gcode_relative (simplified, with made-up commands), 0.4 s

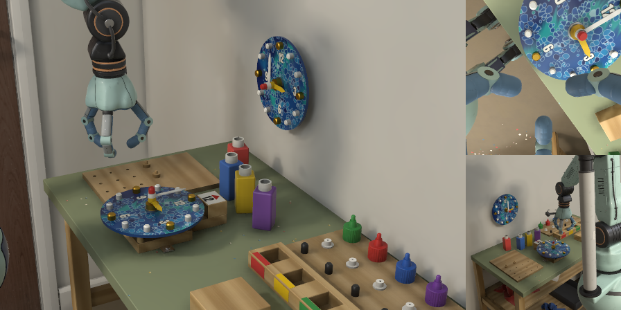R 284 -56 199, 1 0 -100, 48 -88 1, 45, tips 0 -31 133, 27 15 133, -26 15 133. Base. Camera -145 -1325 779, 43 81 -41, 88 -47 1

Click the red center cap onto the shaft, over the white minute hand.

M2
